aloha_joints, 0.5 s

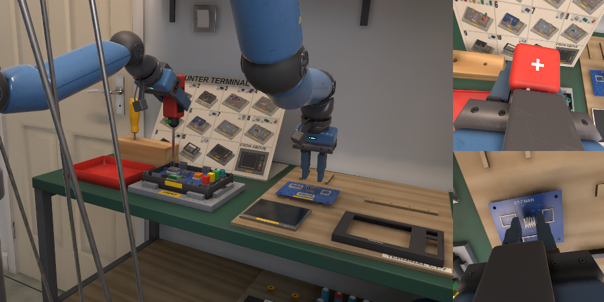R joints -2 29 57 0 -74 1, 650 -195 62, 21 1 -98, 2 -100 0, 27. L joints -8 -5 114 -4 -56 5, 575 159 212, 81 -5 -59, -7 -100 -1, 46. Torso joints 823. Base. Camera -306 -431 357, 87 43 -25, 46 -89 4
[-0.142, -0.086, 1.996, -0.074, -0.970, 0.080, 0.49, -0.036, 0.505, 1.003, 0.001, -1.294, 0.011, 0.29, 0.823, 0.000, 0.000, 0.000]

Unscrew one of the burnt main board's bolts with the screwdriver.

[-0.144, -0.094, 1.958, -0.077, -0.924, 0.085, 0.39, -0.036, 0.505, 1.003, 0.001, -1.294, 0.011, 0.29, 0.823, 0.000, 0.000, 0.000]
